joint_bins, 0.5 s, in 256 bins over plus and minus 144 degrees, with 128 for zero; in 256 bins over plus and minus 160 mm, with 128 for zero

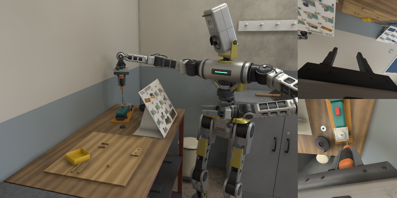R joints 72 101 -64 56 -92 99 -86, 207 -731 214, 1 1 -100, 66 -75 0, 29. L joints 60 63 -90 128 -85 -14 149, 409 46 215, 50 -87 0, 87 50 0, 60. Torso joints 466. Base. Camera 1433 539 584, -74 -61 -27, -63 77 -1

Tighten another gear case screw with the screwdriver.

127 128 127 128 129 127 89 44 128 128 128 128 128 128 128 139 128 128 128 128
